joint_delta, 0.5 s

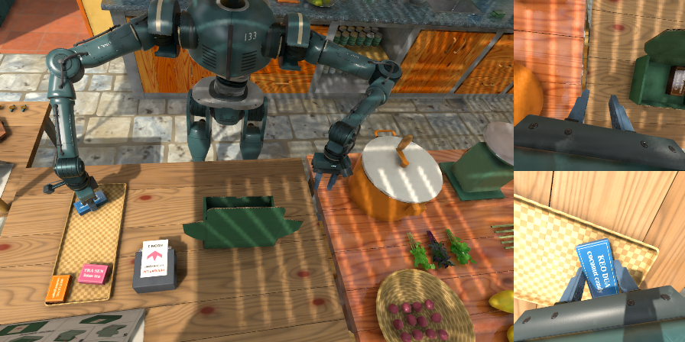R joints 77 57 -118 69 95 -51 63, 471 -460 20, 3 -3 -100, -77 -64 0, 49. L joints 83 72 -92 111 76 -72 42, 458 341 210, 25 0 -97, 0 -100 0, 36. Torso joints 487. Base. Camera 991 22 1023, -57 10 -81, 0 99 12

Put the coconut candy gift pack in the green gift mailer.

R571535512600457429527491 L500499500498500500499500 B500500500
